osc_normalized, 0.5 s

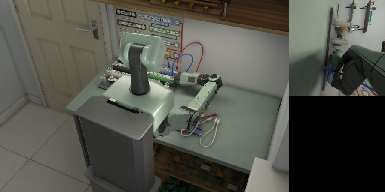R 798 200 51, 63 60 -50, -60 78 18, 0, tips 22 44 130, 25 65 132, 8 52 90, -13 48 80. Base. Camera -626 -442 1249, 64 42 -65, 51 -86 -4

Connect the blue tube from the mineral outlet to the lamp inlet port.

[-0.072, -0.076, 0.185, 0.000, 0.000, 0.000, 0.99, 0.023, 0.139, -0.100, 0.031, -0.128, -0.102, 0.001, -0.006, -0.038, 0.000, 0.003, -0.036, 0.000, 0.000, 0.000]
